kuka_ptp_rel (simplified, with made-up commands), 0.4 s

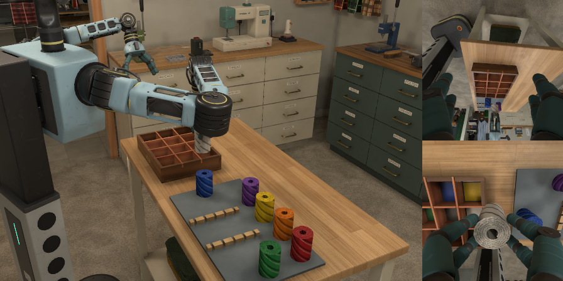R joints 68 67 -67 124 -96 97 -13, 397 -251 177, 1 -1 -100, -39 -92 0, 39, tips 19 -27 131, 19 28 131, -19 27 131, -19 -27 131. L joints 89 49 -79 71 -65 95 8, 533 235 250, -14 -46 -88, 95 -30 0, 112, tips 19 66 131, 19 -66 131, -19 -66 131, -19 66 131. Torso joints 732. Base. Camera -504 -1116 748, 66 61 -44, 67 -74 0

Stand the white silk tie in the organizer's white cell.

R: PTP_REL {A1 -1.02, A2 -8.58, A3 -2.39, A4 -0.50, A5 -3.84, A6 0.36, A7 7.37}
R: GRIP(24.6)
L: PTP_REL {A1 0.02, A2 0.08, A3 0.01, A4 0.22, A5 0.00, A6 -0.04, A7 0.13}
